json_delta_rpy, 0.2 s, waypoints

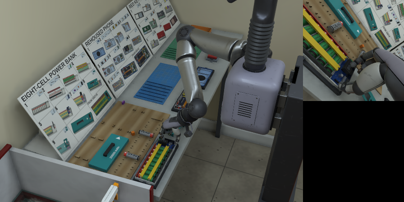R 318 1 47, 1 0 -100, 100 0 1, 26, tips 13 13 104, 13 66 106, 5 36 62, -8 34 55. Base. Camera -64 1010 1065, 33 -72 -61, -92 -40 -1

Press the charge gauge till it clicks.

{"arm": {"position": {"x": 0.3, "y": 0.1, "z": 3.4}, "rotation": {"roll": 0.0, "pitch": 0.2, "yaw": 0.0}, "thumb": {"thumb_x": 0.0, "thumb_y": 0.1, "thumb_z": 0.0}, "index": {"index_x": 0.1, "index_y": 0.3, "index_z": -0.5}, "middle": {"middle_x": 0.0, "middle_y": 0.0, "middle_z": 0.1}, "ring": {"ring_x": -0.1, "ring_y": 0.7, "ring_z": -0.3}}, "base": {"forward": 0.8, "left": -0.1, "turn_left": 0.0}}
